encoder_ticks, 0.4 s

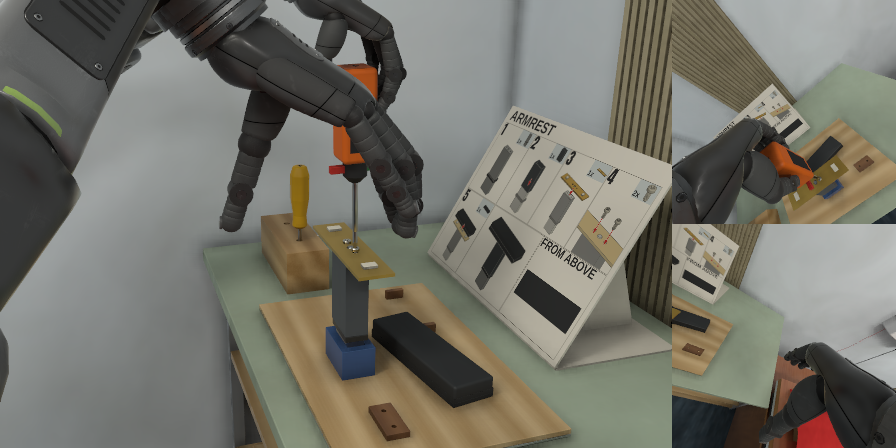R joints 116 22 -65 91 -111 105 -118, 555 -64 1060, 0 0 -100, 100 0 0, 96, tips 15 -12 123, 21 106 124, 4 106 125, -13 107 122, -28 104 102. L joints 124 44 -79 79 76 -91 41, 621 276 1071, 1 -1 -100, -99 -13 0, 36, tips 17 -20 124, 20 -72 125, 4 -71 125, -13 -68 121, -27 -68 109. Torso joints 154. Camera 527 -570 1236, 8 94 -34, 100 -8 0
3370,2299,1304,3085,780,3244,702,96,15,-12,123,21,106,124,4,106,125,-13,107,122,-28,104,102,3463,2547,1145,2950,2917,1018,2513,36,17,-20,124,20,-72,125,4,-71,125,-13,-68,121,-27,-68,109,154

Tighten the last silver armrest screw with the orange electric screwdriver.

3371,2297,1304,3083,780,3244,701,96,15,-12,123,21,106,124,4,106,125,-13,107,122,-28,104,102,3449,2555,1147,2956,2926,1028,2495,21,15,-57,110,20,-52,119,5,-64,123,-12,-61,119,-27,-67,109,154
